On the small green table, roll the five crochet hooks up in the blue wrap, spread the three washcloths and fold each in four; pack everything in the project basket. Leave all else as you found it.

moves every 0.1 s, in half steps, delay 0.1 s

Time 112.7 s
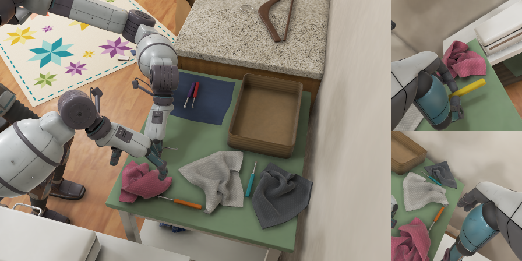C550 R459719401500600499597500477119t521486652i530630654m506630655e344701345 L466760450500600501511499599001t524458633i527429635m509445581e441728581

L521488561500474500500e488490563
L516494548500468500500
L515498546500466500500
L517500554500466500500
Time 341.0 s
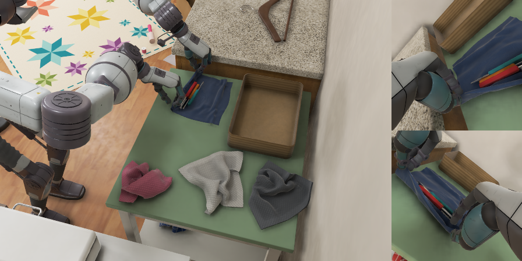C550 R477761508513599498598486487014t520540652i531576655m505574655e421674405 L501756553501598518404496527000t520447652i530430655m506434653e415692649

R491504500502502508500t501497501
R493506499503502510500m501501500
R495508498501500511500t500501500
R497510499501500511500t500501500i500499500
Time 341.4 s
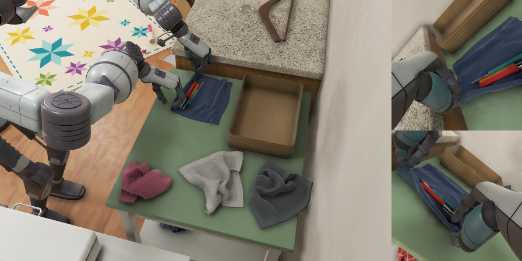C550 R475761508508600499599492486024t521535653i531580655m505580655e421675404 L501756553501598518404496527000t520447652i530430655m506434653e415692649

R500510500501500511500i499499500
R500512500502500508500
R500510500502500508500
R500508500501500506500
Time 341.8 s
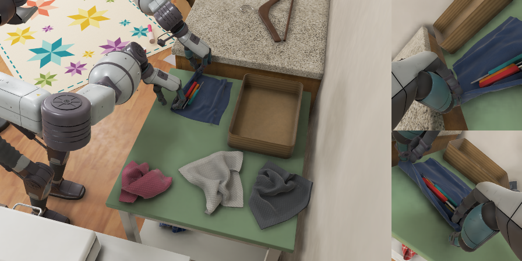C550 R474764508501600500599499486023t521536653i530579655m506580655e421675404 L501756553501598518404496527000t520447652i530430655m506434653e415692649

R503504501500500504500
hold
hold
hold
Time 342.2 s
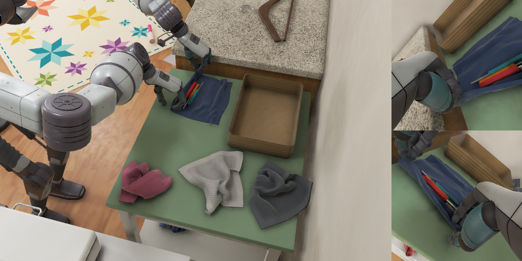C550 R474765508497600500599503486023t521536653i530579655m506580655e421676405 L501756553501598518404496527000t520447652i530430655m506434653e415692649

R500502500
R500504500
R500506500
R500506500
R498508501
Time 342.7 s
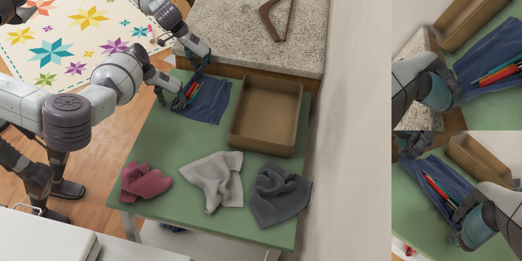C550 R474766508497600500599503486023t521536653i530579655m506579654e421676405 L501756553501598518404496527000t520447652i530430655m506434653e415692649

R497508499
Ri500500499
hold
R500506500t500502500i500498500m500498500
R502506499t501504500i500496500m500499500
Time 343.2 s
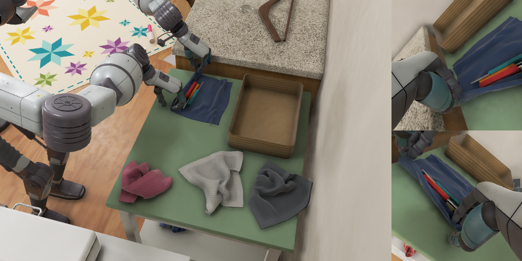C550 R474766508498600500599502486023t521536653i530579654m506579654e421677405 L501756553501598518404496527000t520447652i530430655m506434653e415692649

R502506499t501500500i500501500
R504506498t500502500i500498500m500498500
R504506498t500503500i500496500m500496500
R504506500i500497501m500497501
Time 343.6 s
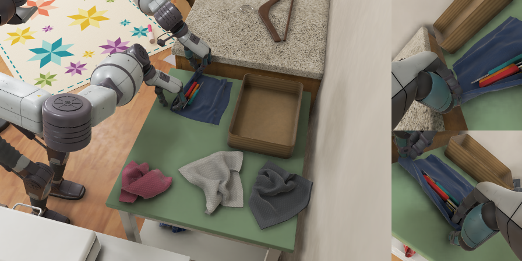C550 R475766508498600500599502486019t522538653i530577654m506578654e421677405 L501756553501598518404496527000t520447652i530430655m506434653e415692649

R504506498t500504500i500496500m500496500
R504506498t500501500i501500500m500501500
Rt500507498i500495498m500498499
R504506498t499500500i500499500m500500501
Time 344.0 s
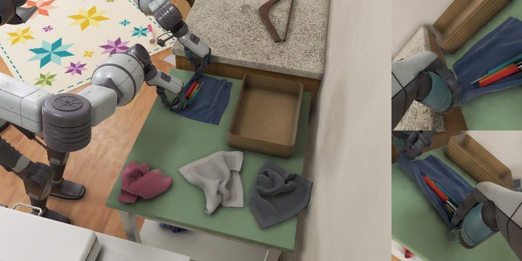C550 R476766508498600500599502486010t522542653i530572654m506573654e421677405 L501756553501598518404496527000t520447652i530430655m506434653e415692649

R504506500t500502501i500498501m500497501
R504504500i500499501
R502506499t500503500i500498501m500497501
Rt500505500i500497501m500496501
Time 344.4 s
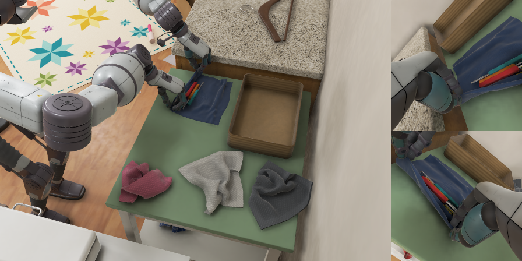C550 R477766508498600500599502486004t521545653i530568654m506570654e421677405 L501756553501598518404496527000t520447652i530430655m506434653e415692649

Rt500505500i500497501
Rt500505500i500496500m500496500
R500508500t500507499i500495499m500495500
Rt500503499i500498499
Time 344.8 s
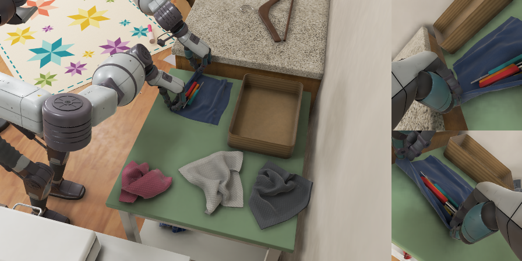C550 R477766507498600500599502486000t521547654i530565655m506565654e421677405 L501756553501598518404496527000t520447652i530430655m506434653e415692649

Rt501515495i500491496m500497498
Rt503526490i499483493m501495496
Rt504534486i499478491m501492495
hold
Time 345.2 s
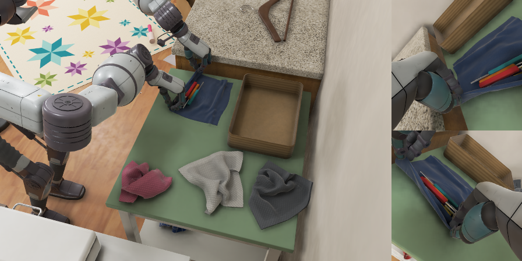C550 R477766507498600500599502486000t521548654i530565655m506562654e421677405 L501756553501598518404496527000t520447652i530430655m506434653e415692649

hold
R499506498
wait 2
R499504498
R499500498499502498500
R499496498499502494500
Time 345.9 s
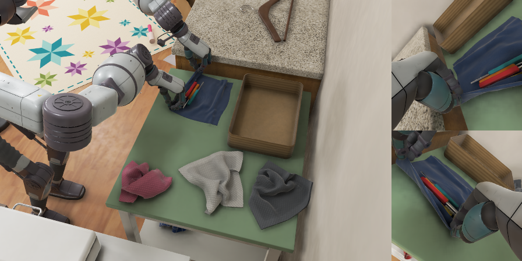C550 R477766508498600501599502486000t520549654i528564655m506562654e421677405 L501756553501598518404496527000t520447652i530430655m506434653e415692649

R499492498499500494500
R499488498499500494500
R500488500499500494500
R500490500498500492500
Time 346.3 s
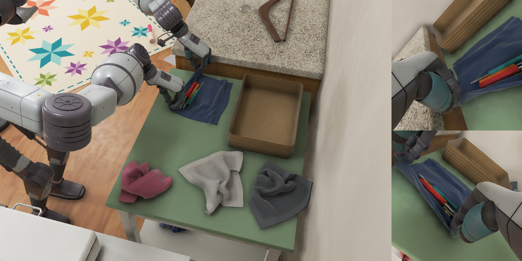C550 R477764507502600500599498485000t520549654i528564655m506562654e421676405 L501756553500598518404496527000t520447652i530430655m506434653e415692649

R502490499498500492500
R502488499498500492500
R504488498499500489500
R502490499499498489500
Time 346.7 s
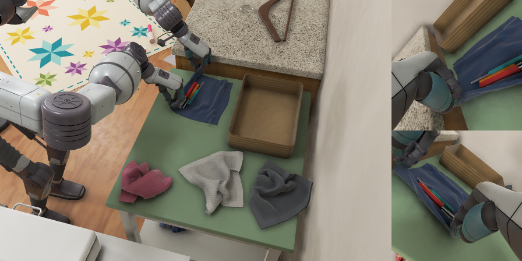C550 R478762507508600499599492485000t520549654i528564655m506562654e421675405 L501756553501598518404496527000t520447652i530430655m506434653e415692649

R504492498499498489500
R504490500499498489500
R504492500498500492500
R504492498498500492500
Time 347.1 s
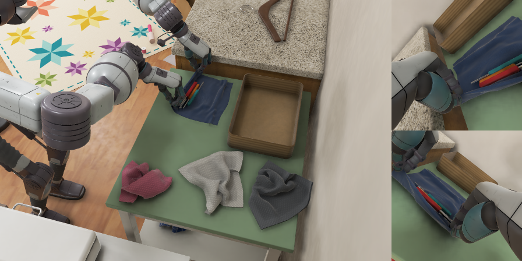C550 R479760507516599498598484486000t520549654i528563655m506562654e421674404 L501756553501598518404496527000t520447652i530430655m506434653e415692649

R504494498
R502496499500498496500
hold
hold
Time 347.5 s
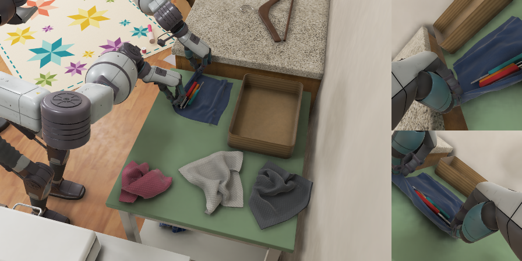C550 R480758507520598497597480487000t520549654i528563655m506562654e421674404 L501756553501598518404496527000t520447652i530430655m506434653e415692649

hold
hold
hold
hold
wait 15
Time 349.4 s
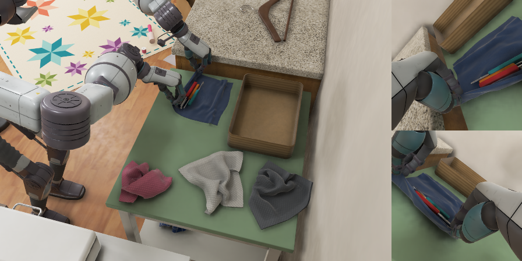C550 R480758507520598497597480487000t520549654i528563655m506562654e421674404 L501756553501598518404496527000t520447652i530430655m506434653e415692649

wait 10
L500500500499500498500
R502498499498500496500
R502496499499500494500 L500498500499500494500
R503496501500500491500 L500496500497500490500
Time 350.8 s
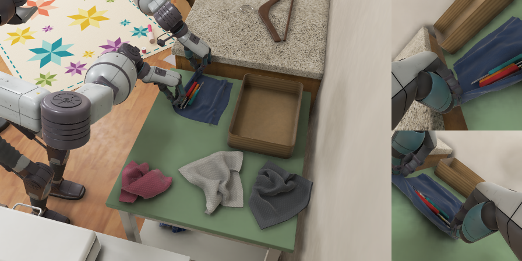C550 R480758507522598497597478487000t520549654i528563655m506562654e421674404 L501756553502598517404497527000t520447652i530430655m506434653e415692649

R504496498499500489500 L498498501496500488500
R504496498498500488500 L498498501496500488500
R504494498499500485500 L499498503498500488500
R504494500499500485500 L501496502497500486500
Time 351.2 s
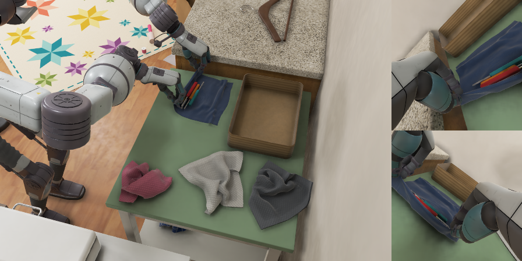C550 R481757506530595496595470488000t520549654i528563655m506562654e421675405 L502755553510598515404506527000t520447652i530430655m506434653e413693651

R506496499498500488500 L500498500495500487500
R504496500498500488500 L500498500495500487500
R504496498498500488500 L498498501498500488500
R502498499499500489500 L498498501497500490500
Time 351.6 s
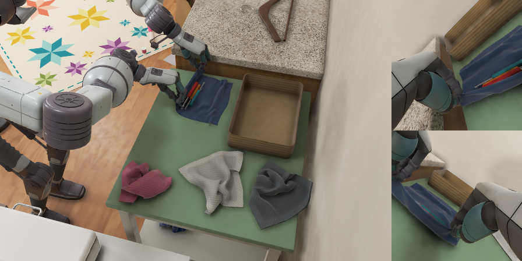C550 R482756506539592495591461488000t520549654i528563655m506562654e421675405 L502754553520597512405516526000t520447652i530430655m506434653e410693654

R502498499498500492500e504492507 L500498500498500492500
R502500499e506482511
Re504484507 L500500500499500498500
hold
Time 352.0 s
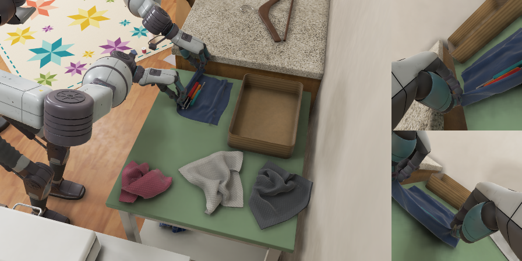C550 R483755506543590494589456489000t520549654i528563655m506562654e422674407 L502754553524596511406521526000t520447652i530430655m506434653e408694655

hold
hold
hold
hold
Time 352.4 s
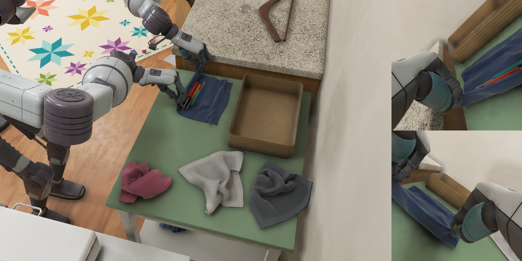C550 R483755506543590494589457489000t520549654i528563655m506562654e422673407 L502754553524596511406521526000t520447652i530430655m506434653e408694655

hold
hold
hold
hold
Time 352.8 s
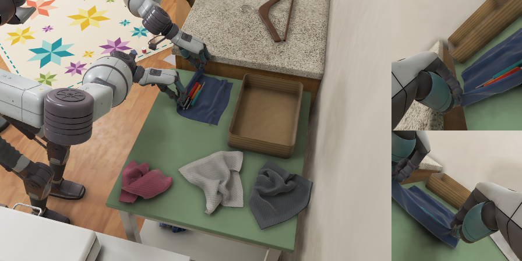C550 R483755506543590494589457489000t520549654i528563655m506562654e422673407 L502754553524596511406521526000t520447652i530430655m506434653e408694655

hold
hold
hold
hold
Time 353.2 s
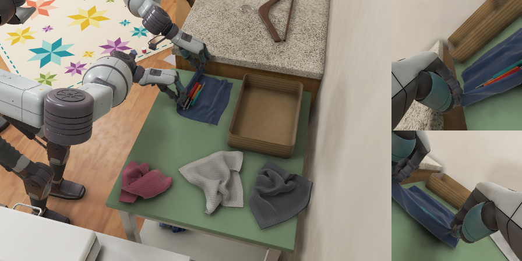C550 R483755506543590494589457489000t520549654i528563655m506562654e422673407 L502754553524596511406521526000t520447652i530430655m506434653e408694655

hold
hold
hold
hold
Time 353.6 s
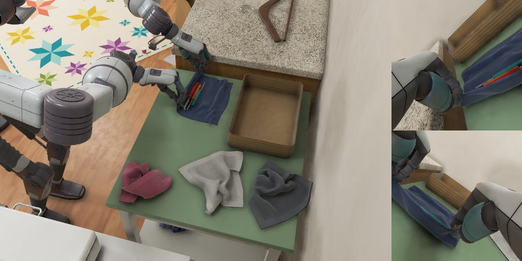C550 R483755506543590494589457489000t520549654i528563655m506562654e422673407 L502754553524596511406521526000t520447652i530430655m506434653e408694655

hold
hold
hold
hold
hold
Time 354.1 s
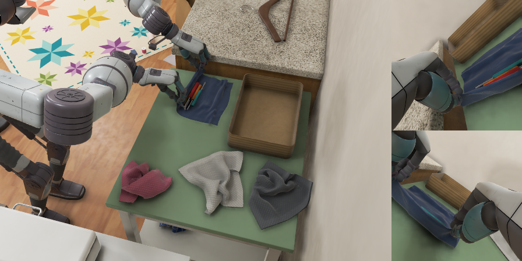C550 R483755506543590494589457489000t520549654i528563655m506562654e422673407 L502754553524596511406521526000t520447652i530430655m506434653e408694655

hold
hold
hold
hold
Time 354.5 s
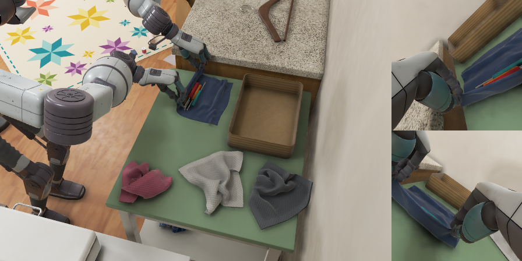C550 R483755506543590494589457489000t520549654i528563655m506562654e422673407 L502754553524596511406521526000t520447652i530430655m506434653e408694655

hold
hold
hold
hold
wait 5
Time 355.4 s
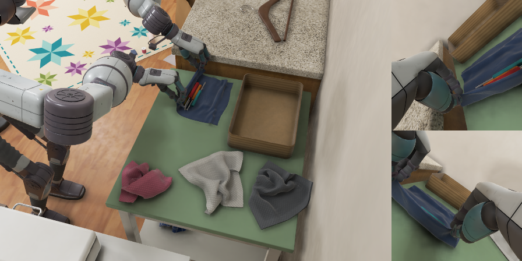C550 R483755506543590494589457489000t520549654i528563655m506562654e422673407 L502754553524596511406521526000t520447652i530430655m506434653e408694655

R500498500 L500498500
R500496500502500499500 L500498500499500498500
R500494500 L500496500500500496500
R501494497 L500494500500500496500
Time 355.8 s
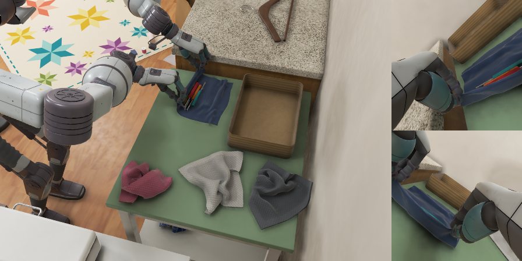C550 R483755506543590494589456488000t520549654i528563655m506562654e422673407 L502754553525596511406521526000t520447652i530430655m506434653e408694655

R503492496 L503492501500500496500
R504494498 L504494500497500495500
R506496499 L506498499498500496500
R510498497 L508500498
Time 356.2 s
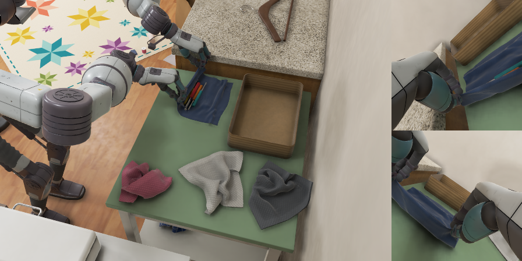C550 R483754505543590495589456488000t520549654i528563655m506562654e422672406 L503752553528595511406524526000t520447652i530430655m506434653e407694655

R512500496501500502500 L510500497
R510502497 L510502497
R511500499501500502500 L510502497
R511500499499500503500 L511502499
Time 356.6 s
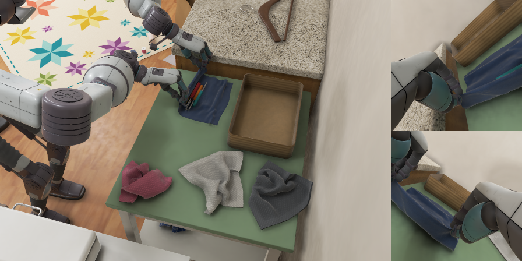C550 R485754505543590495590457488000t520549654i528563655m506562654e421672406 L505753552529595510407525526000t520447652i530430655m506434653e408694655

R510500497 L509502500
R508502498501500502500 L506502499
L504502498
R502500499 L504500498
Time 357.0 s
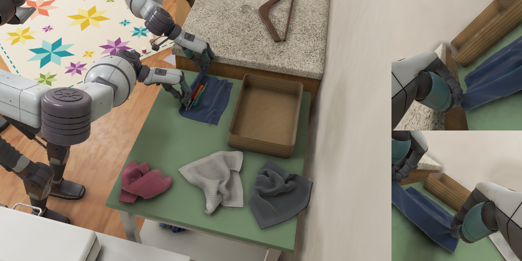C550 R488754504541591495590459488000t520549654i528563655m506562654e421672405 L507753552529595510407525526000t520447652i530430655m506434653e409695654

hold
hold
hold
hold
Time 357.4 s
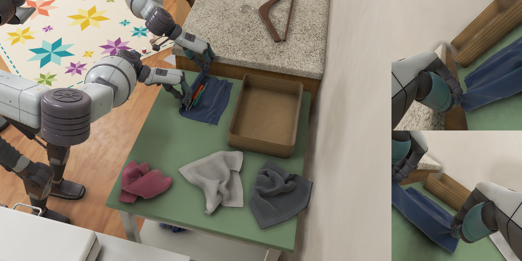C550 R488754504541591495590459488000t520549654i528563655m506562654e421672405 L507753552529595510407525526000t520447652i530430655m506434653e409695653

hold
hold
hold
hold
